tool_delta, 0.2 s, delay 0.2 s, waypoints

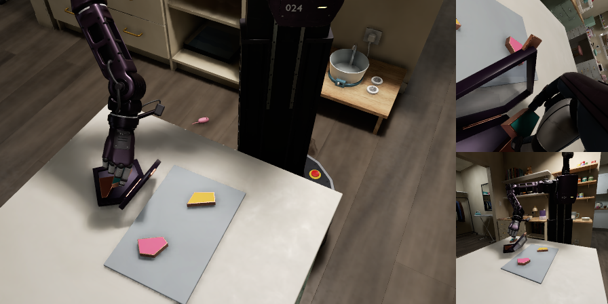R -243 776 577, -31 95 -4, 13 0 -99, 24, tips 13 14 104, 13 64 105, 5 37 56, -8 34 49, -18 34 45. Base. Camera 855, 0 77 64, 100 0 0

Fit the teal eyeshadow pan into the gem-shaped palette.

R500493537507500521485t500507499i501493499m500500501r500500501l500499500 B500499500
